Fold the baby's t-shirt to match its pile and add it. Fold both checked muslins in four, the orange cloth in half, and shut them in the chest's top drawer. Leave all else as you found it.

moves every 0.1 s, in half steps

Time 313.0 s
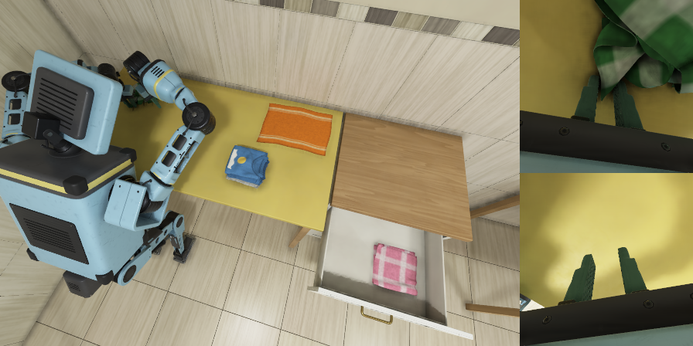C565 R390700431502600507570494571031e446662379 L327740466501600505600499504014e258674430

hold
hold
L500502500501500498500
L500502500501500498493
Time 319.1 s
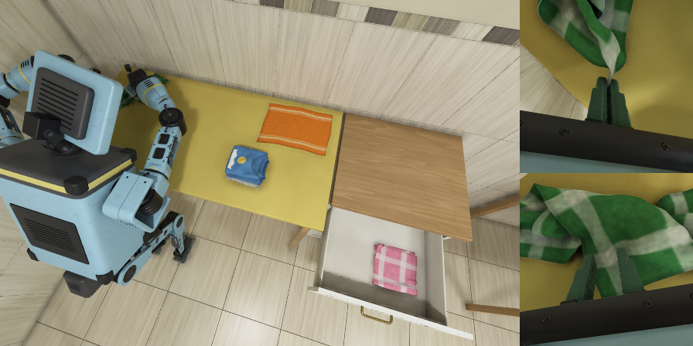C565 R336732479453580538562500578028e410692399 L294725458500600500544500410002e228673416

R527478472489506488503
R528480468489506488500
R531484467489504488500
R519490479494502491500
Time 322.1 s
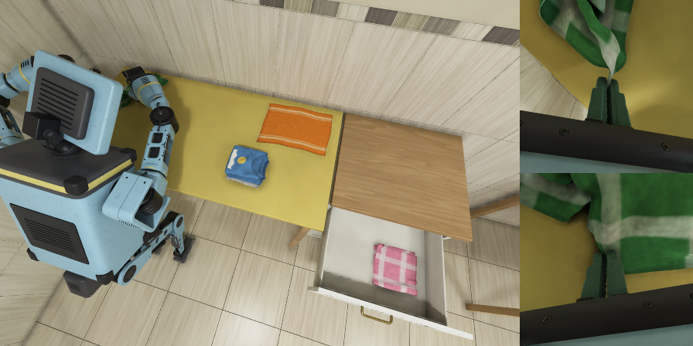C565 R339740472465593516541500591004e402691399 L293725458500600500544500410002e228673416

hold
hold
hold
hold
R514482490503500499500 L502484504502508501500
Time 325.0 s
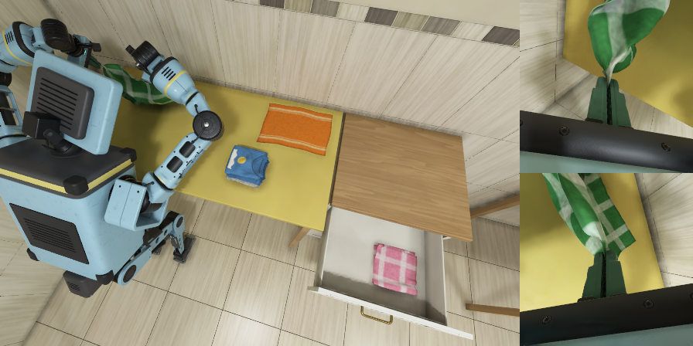C565 R393677446478584549534460585002e456661370 L325673463494590543480541411002e257645419

R545452486510500495500 L533462500512508503500
R543450485510502495500 L534462498513506501500
R545452486510502495500 L533460500513506501500
R545450486510502495500 L533460500511508502500
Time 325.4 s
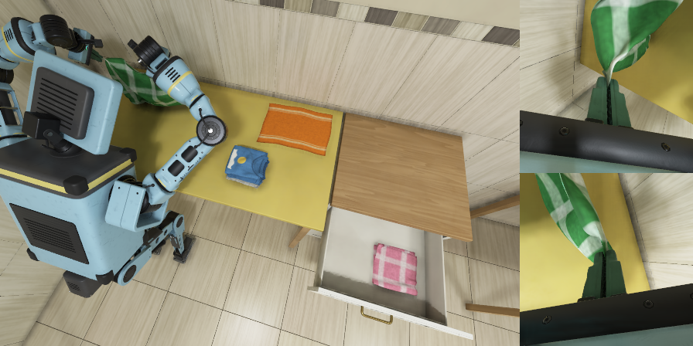C565 R403666443481581555533452581002e460659364 L332664463495585552475549417002e263641418

R541454488508502495500 L532464499511508502500
R526470493505500496500 L520478499
hold
hold
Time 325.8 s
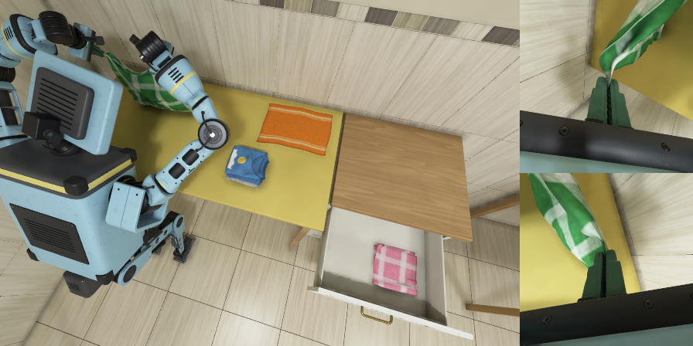C565 R409660441483579559532448579002e462657361 L336659462496583556472553420002e267639417

hold
R500500500
hold
hold
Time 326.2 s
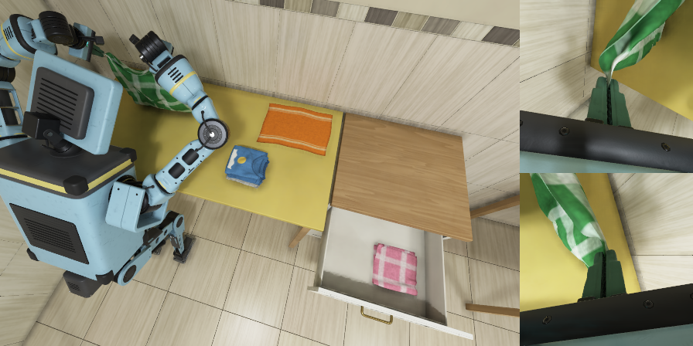C565 R409660441483579558532448579002e462657361 L336659462496583556472553420002e267639417

hold
hold
hold
hold
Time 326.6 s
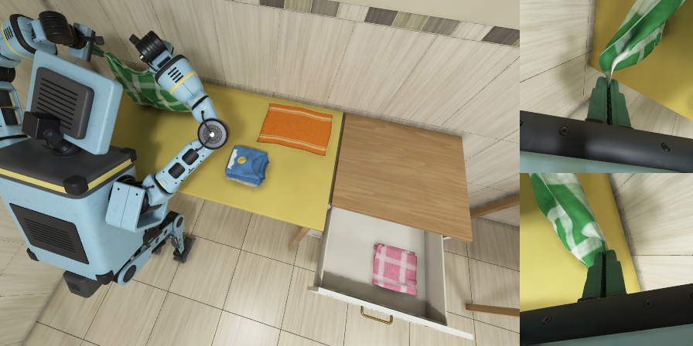C565 R409660442483579558532448579002e462657361 L336659462496583556472553420002e267639417

hold
hold
hold
hold
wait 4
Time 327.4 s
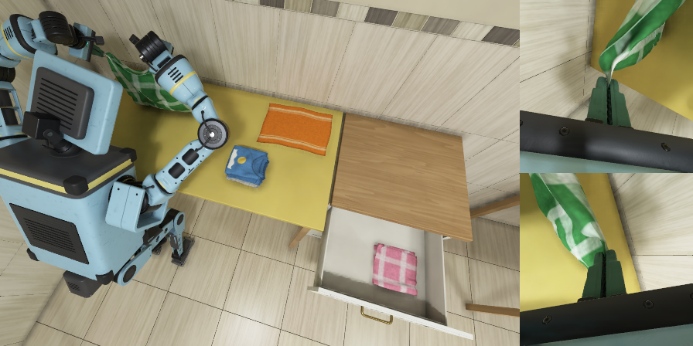C565 R409660442483579558532448579002e462657361 L336659462496583556472553420002e267639417

B497499500
B491497500
B483493500
B474489500
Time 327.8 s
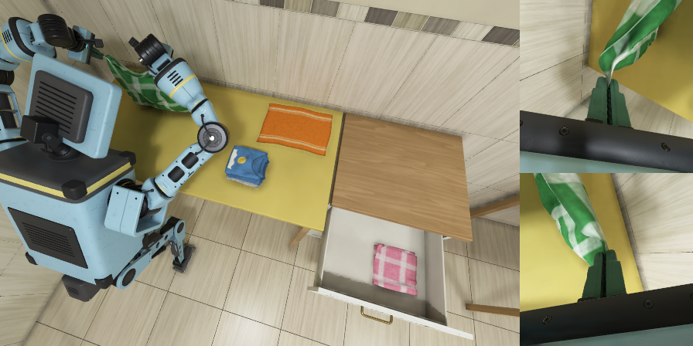C565 R409660437483580558532448580002e462657357 L337660457496583556472552420002e267639413

L502496494502500501500 B466486500
B459484500
B453482500
B448480500
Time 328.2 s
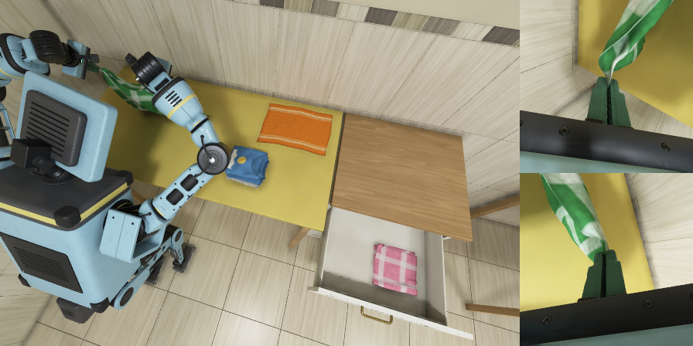C565 R411660416483579558532448579002e464657339 L339659437496583556472553420002e269639394

B444478500
B440476500
B438475500
B436474500
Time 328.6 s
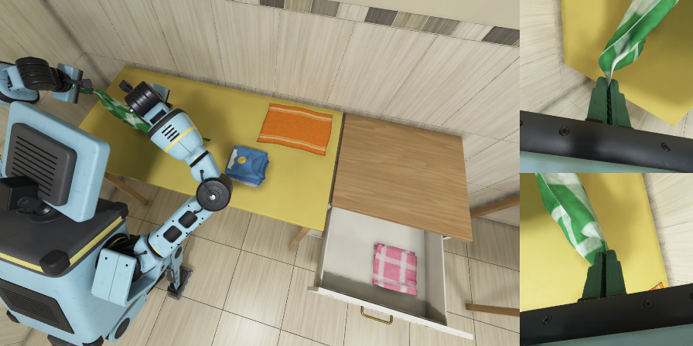C565 R414660387483579558532448579002e467657310 L342659408495583556472553420002e272639366

L501498498 B437475500
Le500494496 B438475500
B440476500
B443477501
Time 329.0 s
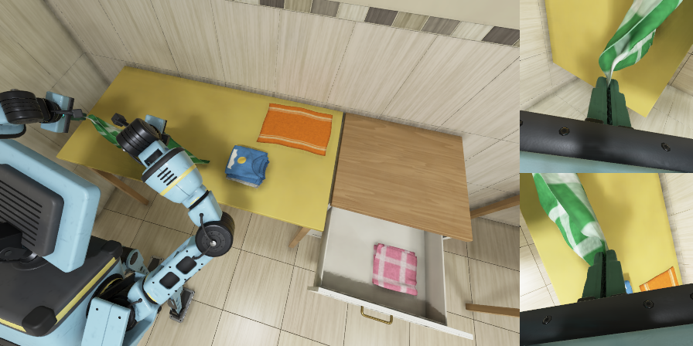C565 R417660358483579559532448579002e470657281 L345659379496583556472553420002e275638336

B446479501
B451481500
B458483499
B465486500
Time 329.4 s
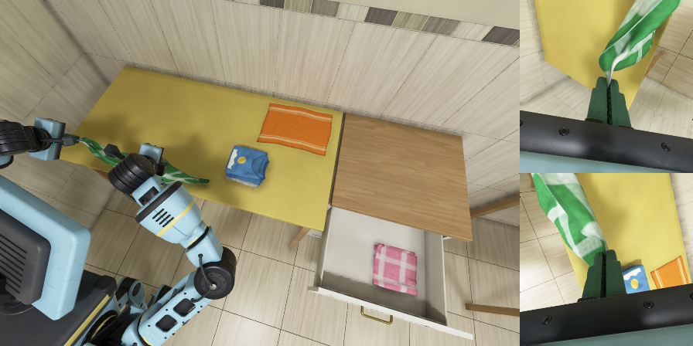C565 R419659335483579559532448579002e472657258 L347659356496583556472553420002e277638313

B472489500
B480492500
B488495500
hold
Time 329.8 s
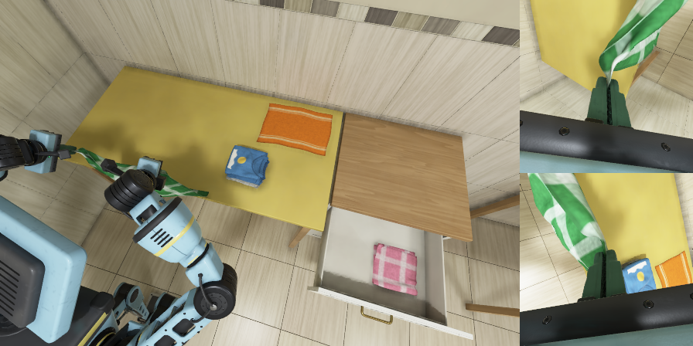C565 R420659327483579559532448579002e473657247 L348659348495583556472553420002e278638302

hold
hold
hold
hold
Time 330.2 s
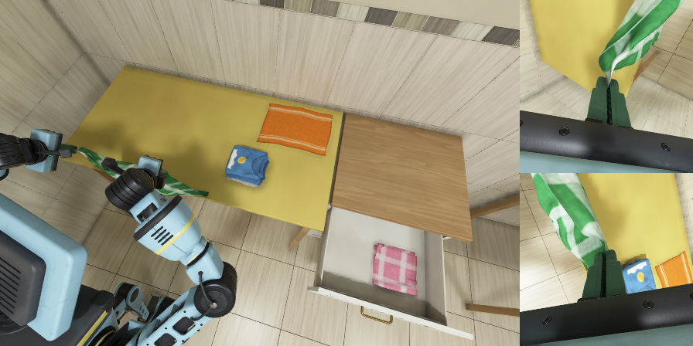C565 R420660328483579558532448579002e473657248 L347659349495583556472553420002e278638303

hold
hold
hold
hold
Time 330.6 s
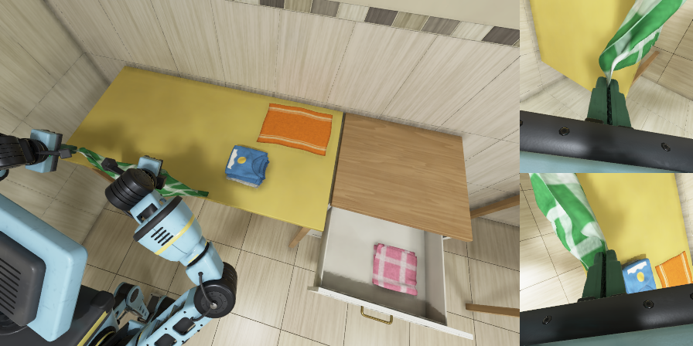C565 R420660328483579558532448579002e473657248 L348659349495583556472553420002e278638302

hold
hold
hold
hold
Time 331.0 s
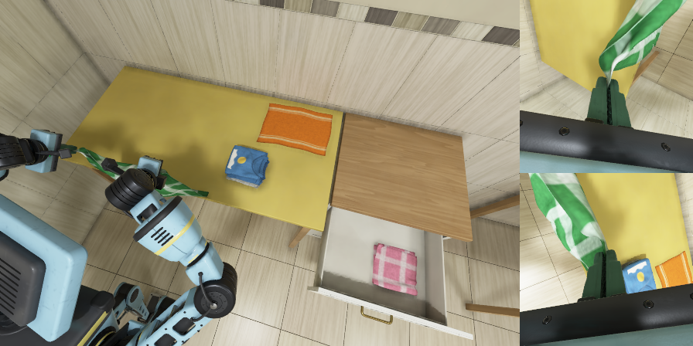C565 R420660328483579558532448579002e473657247 L348659349495583556472553420002e278638302

hold
hold
hold
hold
R499500497 L498500499
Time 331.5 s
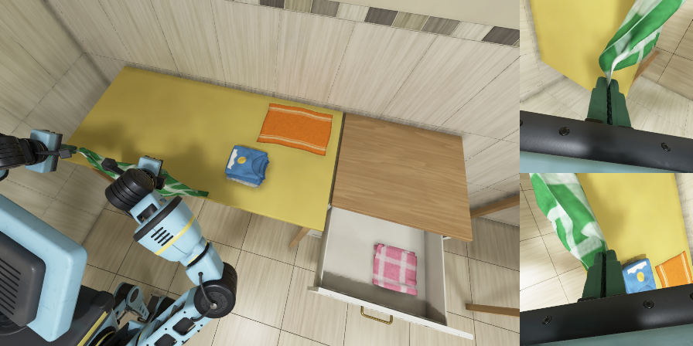C565 R420660328483579558532448579002e473657247 L348659348495583556472553420002e278638302

R501502487497500501500 L493502488497500501500
R503504473494500501500 L486504477494500498500
R503504469494500501500 L483506475492500497500
R503506469494498501500 L483506475491502499500
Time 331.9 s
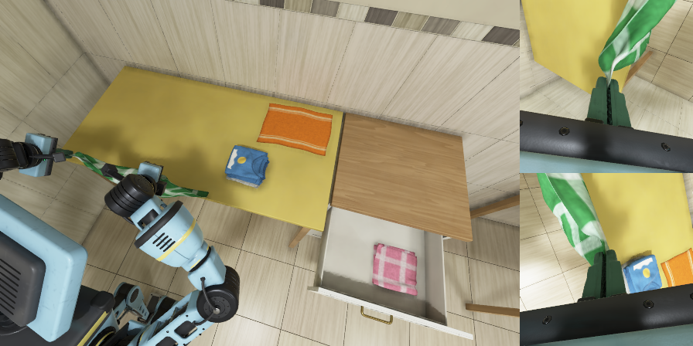C565 R421661322482581556532451581002e475658245 L345660344497585552472550418002e275639302

R503510473493498503500 L484510477493502500500
R505514474493500503500 L484512480491500499500
R504516476492498502500 L488516482488500500500
R502520478489498502500 L489520481487500501500
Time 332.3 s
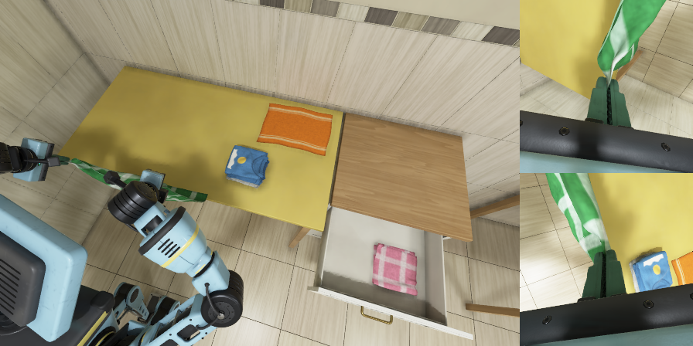C565 R421664317480584551532457584002e477659243 L342663340497589546472543415002e272640302

R503526481488498504500 L489526483487500501500
R501526484488498504500 L490526486487500499500
R501516491 L494516494
hold
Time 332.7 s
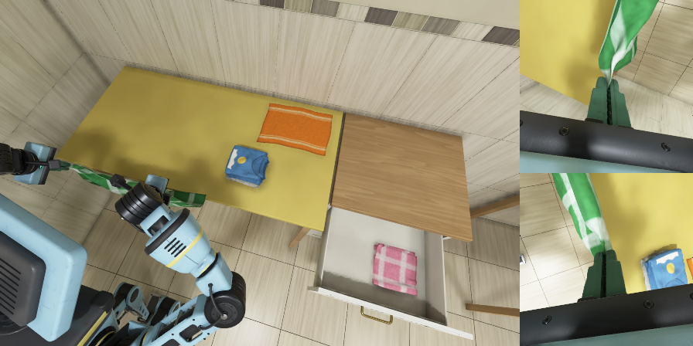C565 R422668314478587545532463587002e479661242 L340668337498592540472538412002e269643304

hold
L500500500
hold
hold
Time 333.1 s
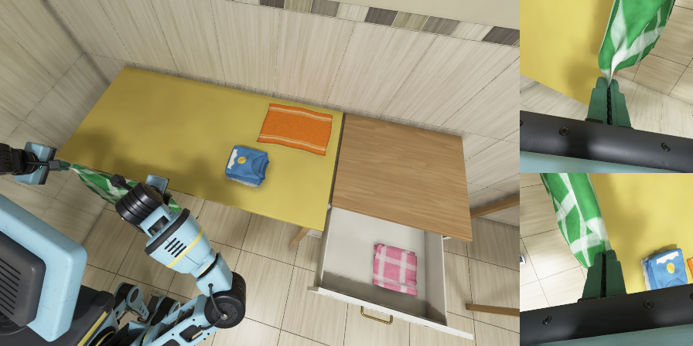C565 R422668314478587545532463587002e479661242 L340668337498592540472538412002e269643304

hold
hold
R499500502
L499500502
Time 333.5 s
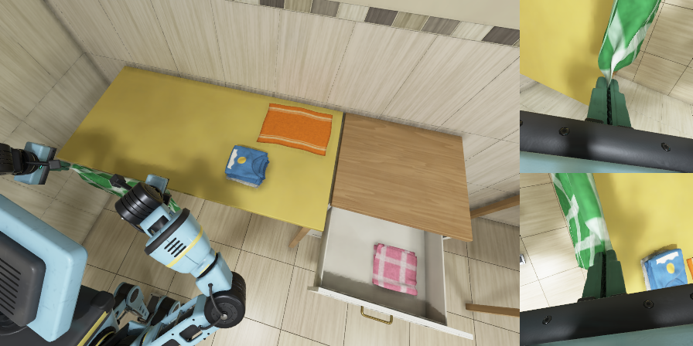C565 R422668314478587545532463587002e479661242 L340668337498592540472538412002e269643304

hold
hold
hold
hold
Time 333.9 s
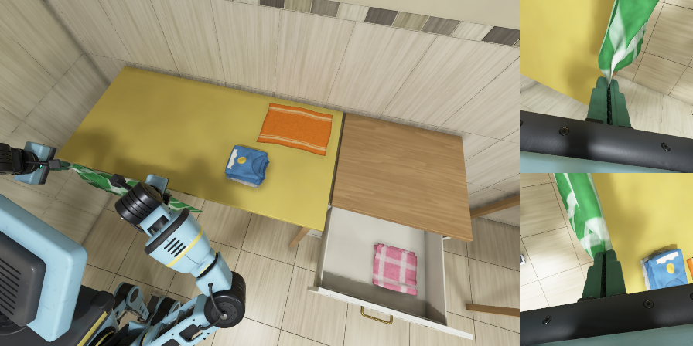C565 R422668314478587545532463587002e478661242 L340668338498592540472538412002e269643304

hold
hold
hold
hold
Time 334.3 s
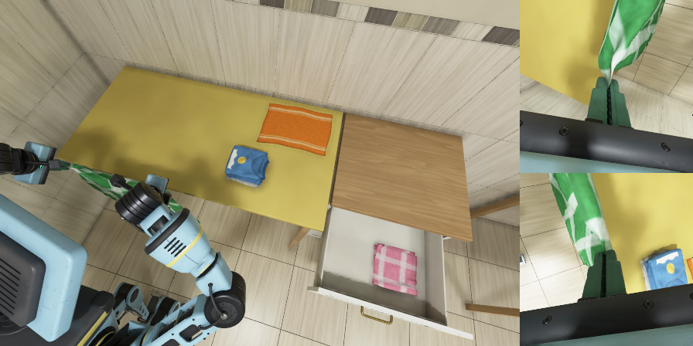C565 R422668314478587545532463587002e478661242 L340668338498592540472538412002e269643304

hold
hold
hold
hold
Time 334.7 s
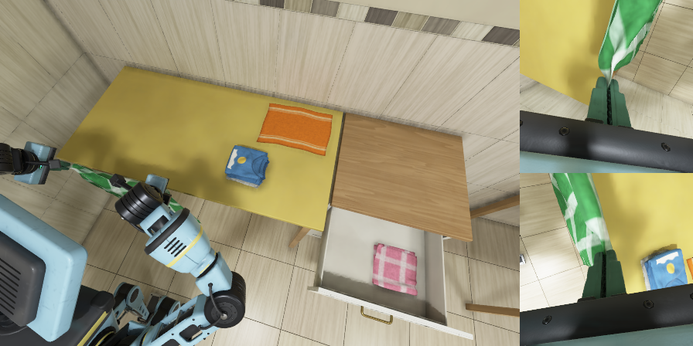C565 R422668314478587545532463587002e478661242 L340668338498592540472538412002e269643304

hold
hold
hold
hold
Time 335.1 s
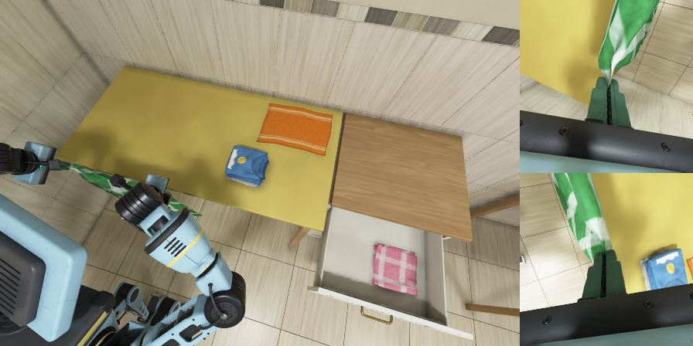C565 R422668314478587545532463587002e478661242 L340668338498592540472538412002e269643304

hold
hold
hold
hold
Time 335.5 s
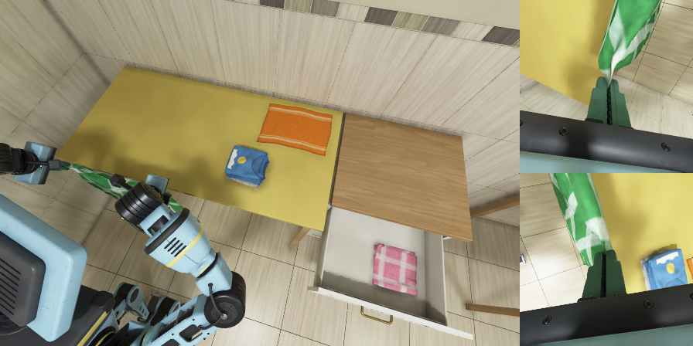C565 R422668314478587545532463587002e478661242 L340668338498592540472538412002e269643304

hold
hold
hold
hold
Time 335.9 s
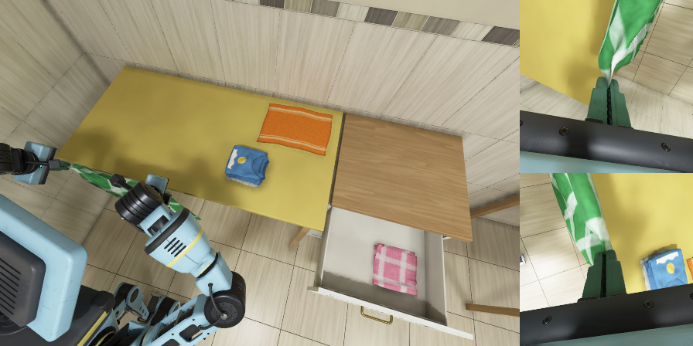C565 R422668314478587545532463587002e478661242 L340668338498592540472538412002e269643304

hold
hold
hold
hold
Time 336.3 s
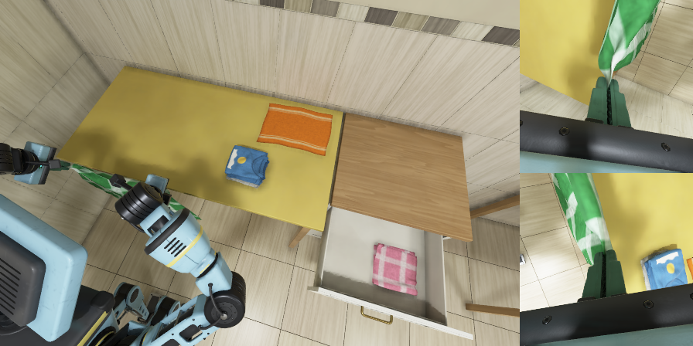C565 R422668314478587545532463587002e478661242 L340668338498592540472538412002e269643304

hold
hold
hold
hold
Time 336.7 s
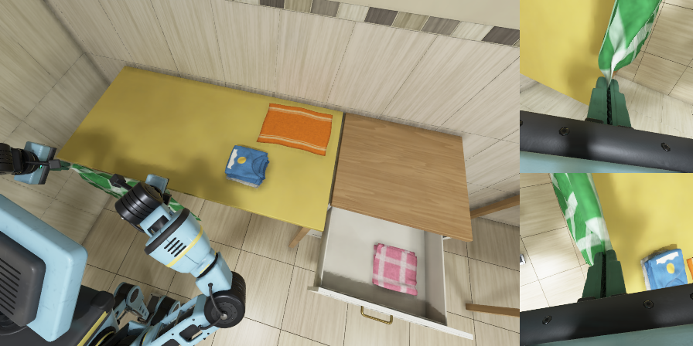C565 R422668314478587545532463587002e478661242 L340668338498592540472538412002e269643304

hold
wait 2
B502500500
B507500500
B516500500
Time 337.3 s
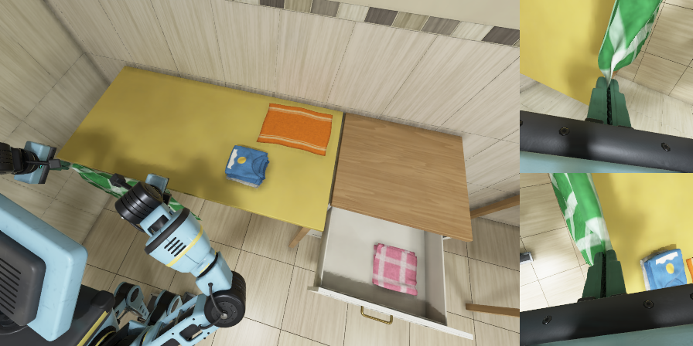C565 R422668315478587545532463587002e479661243 L340667338498592540472538412002e270643305

R502502504 L502502504 B526500500
L503504507497500501500 B536499500
B544499500
B551499500
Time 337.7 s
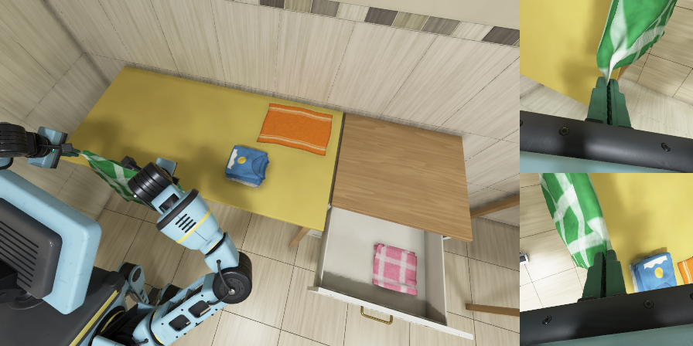C565 R426668329478587545532463587002e483661257 L345667353497592539472537412002e274643319

B557499500
L499500502 B562499500
B565499500
B567499500
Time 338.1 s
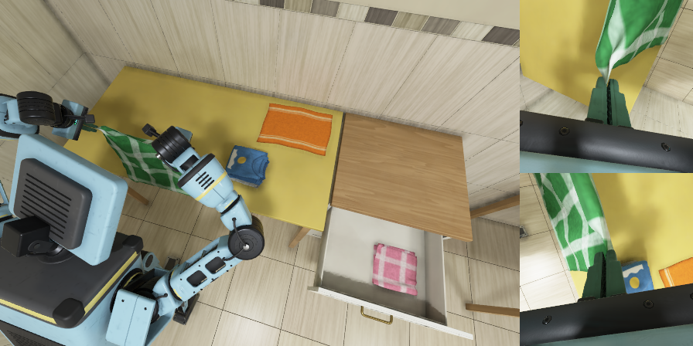C565 R434668355478587545532463587002e491661283 L352667379497592539472537412002e282643345

B566499500
B566499500
B563499500
B559499500
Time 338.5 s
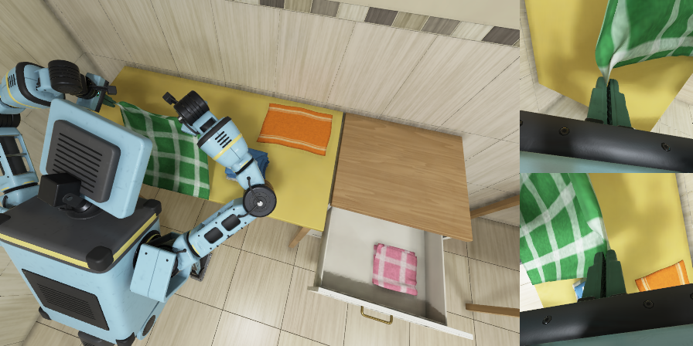C565 R443668383478587545532463587002e499661311 L361668407497592539472537411002e291643373

B552499500
B546499500
B538499500
B529499500
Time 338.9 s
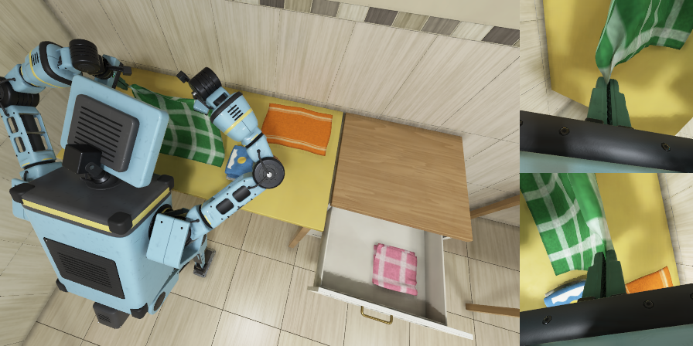C565 R449668403478587545532463587002e506661331 L367668427497592539472537411002e297643392

B520500500
B510500500
hold
hold
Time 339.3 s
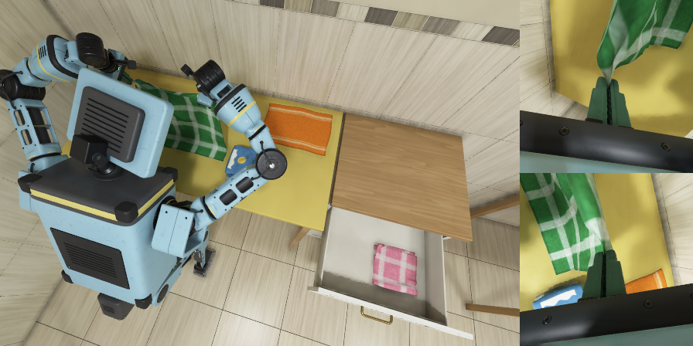C565 R451668409478587545532463587002e507661336 L369668432497592539472537411002e298643398

hold
hold
hold
hold
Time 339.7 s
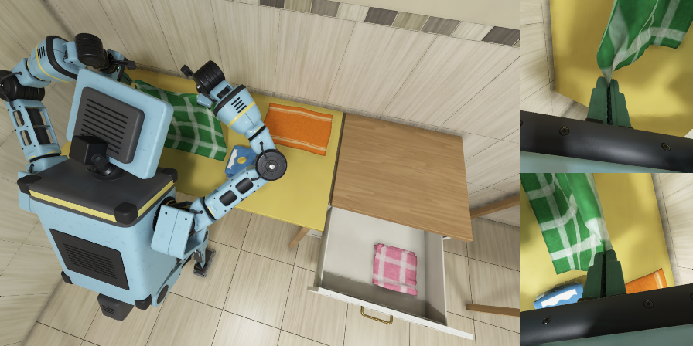C565 R450668408478587545532463587002e507661336 L369668432497592539472537411002e298643397

hold
hold
hold
hold
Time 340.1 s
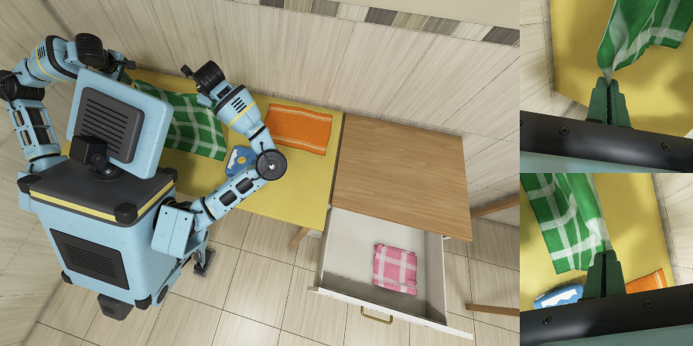C565 R450668408478587545532463587002e507661336 L369668432497592539472537411002e298643398

hold
hold
hold
hold
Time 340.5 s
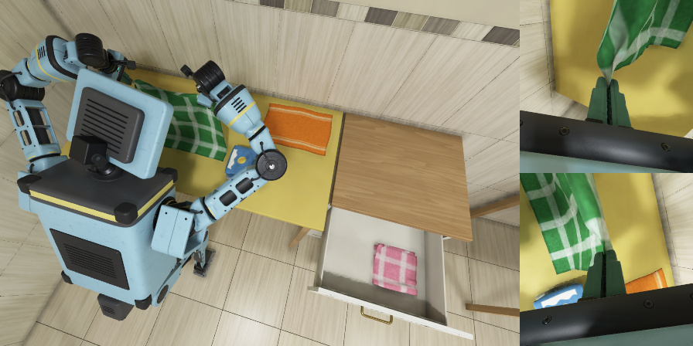C565 R450668408478587545532463587002e507661336 L369668431497592539472537411002e298643398

hold
R507516514 L506514516
R516530530501500498500 L514528533501500498500
R521538537503500499500 L517536540
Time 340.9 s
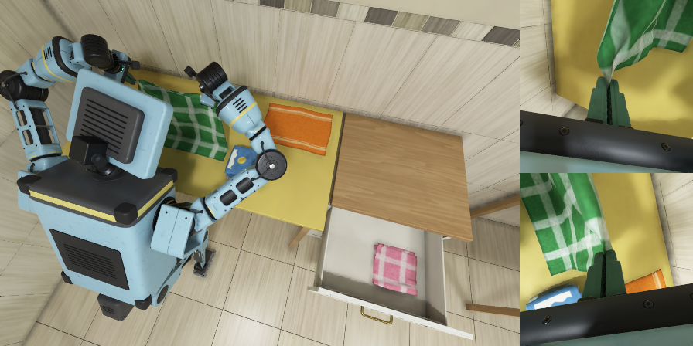C565 R453672412479586545532462587002e507663337 L370672436498592540472538412002e299645399

R519536536 L515534539504500498500
R519534534503500499500 L515534536
R517534533 L517534537502502497500
R518536535503500499500 L517534537
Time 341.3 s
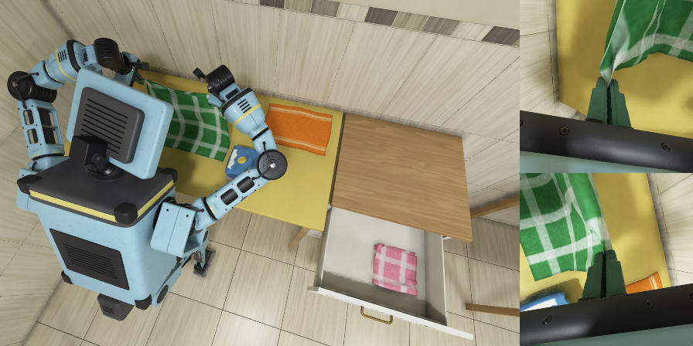C565 R457680420478586547532461586002e508668338 L374679445500591541472540412002e302649402

R518538535503500499500 L515536536503500499500e511514509
R516538534 L515538536504500498500e511514509
R516536534504502498500 L515536536502500497500e510518511
R516536534 L515536536500502496500
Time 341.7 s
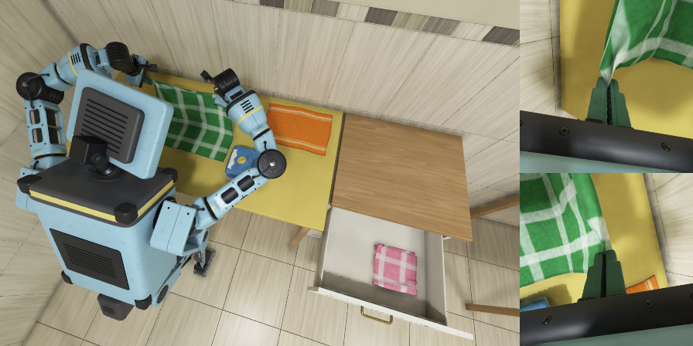C565 R460688428480585549532459585002e508672341 L377687453501590543473541413002e305653405

R517534533503500499500 L513536535502502497500
R517538533503500499500 L514538533502500497500
R516538534 L513538535502500497500
R516540534 L513540535
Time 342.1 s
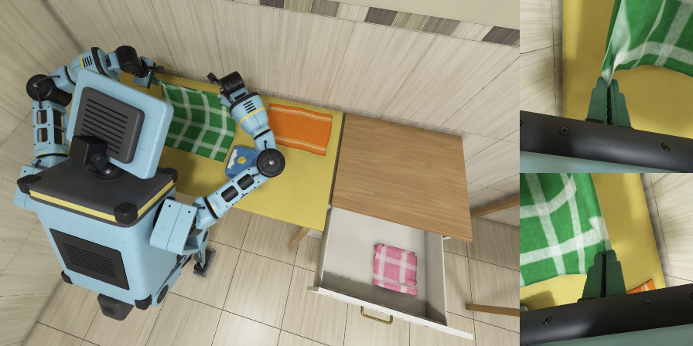C565 R464697435480584550532458585002e507676343 L380695460503590544473543414002e307658408

R516540534501500498500 L513540535502500497500
R515542531 L514542533500502496500
R513540525499502497500 L510544528e512518508
R507536504498502496500e502504497 L505538508498500499500
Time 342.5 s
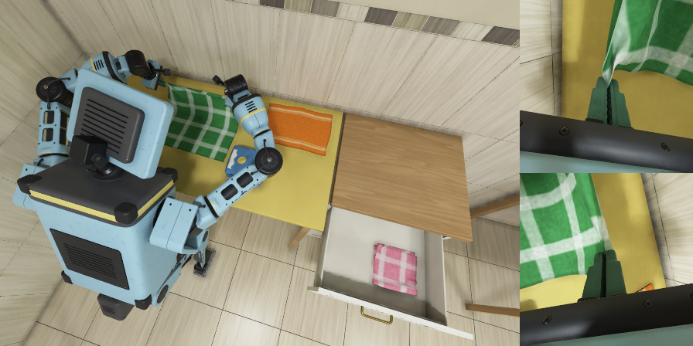C565 R467706441481585549532458585002e506680346 L383705467505590544473543414002e310663410

R498528482497500498500e510502488 L496528483496500500500
R490520460494500498500 L489522462496498500500
R484518447492500497500 L483520449493498500500e471502498
R485508445492500497500e515500477 L483508446493496500500
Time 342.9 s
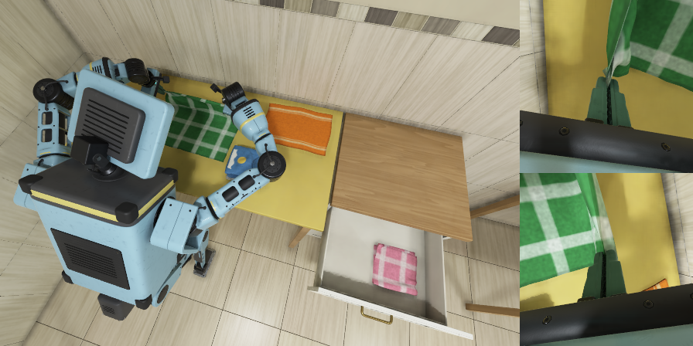C565 R464710432483587546531460586002e509680342 L380709458505591541475540412002e306665410

R487514446492498497500e514506478 L484512447491494499500
R488516449492498497500 L486514448491494499500
R485508450492500497500 L486508448492494497500
R486514448491500496500 L483514449492494497500
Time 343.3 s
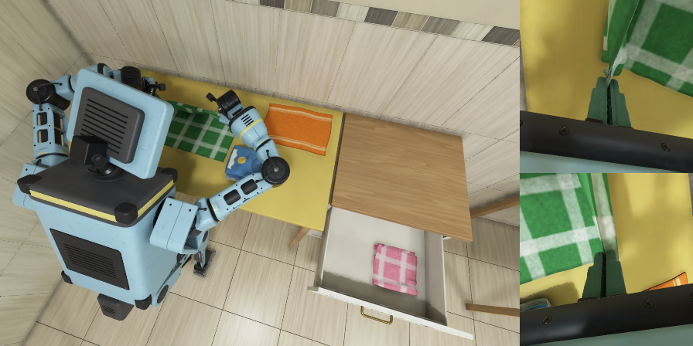C565 R461713421485590541530465589002e512681337 L377712447505593536480536409002e300665409

R487516451492500497500 L484516451492492497500
R487520454491500499500 L486522452491492499500
R487526454491500496500 L487524454491492499500e483502496
R487528454491500496500 L487526454492490497500
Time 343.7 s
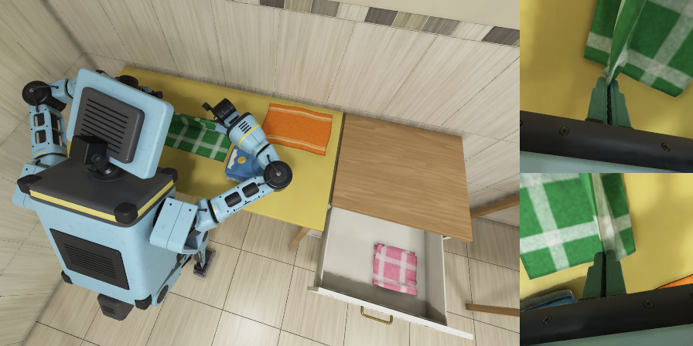C565 R458718410487593535529469591002e514682333 L374717436505595531486531406002e296666408

R486530455492500497500 L486530455492490497500
R488532459492500497500 L487532458492490497500
R489534462492500497500 L487534461492490497500
R489536462492500497500 L489536462493490496500
